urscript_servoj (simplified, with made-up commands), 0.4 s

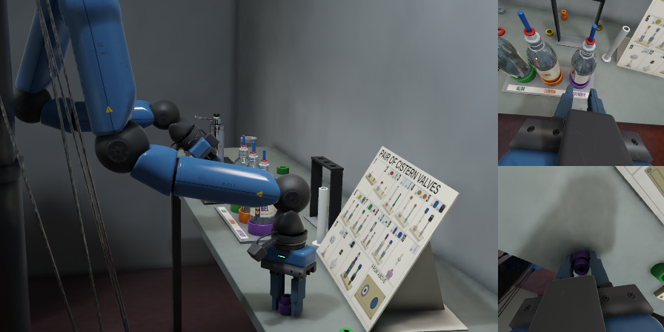R joints 13 3 78 0 -80 -53, 433 -294 837, 1 1 -100, 64 -76 0, 33. L joints -11 -27 119 -8 -47 11, 423 169 986, 71 -4 -70, -6 -100 0, 30. Torso joints 845. Base. Camera 49 -1404 1383, 26 94 -23, 97 -26 2
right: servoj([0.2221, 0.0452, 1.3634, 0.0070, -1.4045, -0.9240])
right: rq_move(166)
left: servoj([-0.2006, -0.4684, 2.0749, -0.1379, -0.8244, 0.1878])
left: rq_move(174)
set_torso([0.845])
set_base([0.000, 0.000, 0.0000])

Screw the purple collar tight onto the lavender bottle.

right: servoj([0.1819, 0.0215, 1.5325, 0.0053, -1.5575, -1.0063])
right: rq_move(187)
left: servoj([-0.3750, -0.4588, 1.8861, -0.6665, -0.5931, 0.8016])
left: rq_move(31)
set_base([0.000, 0.000, -0.0003])
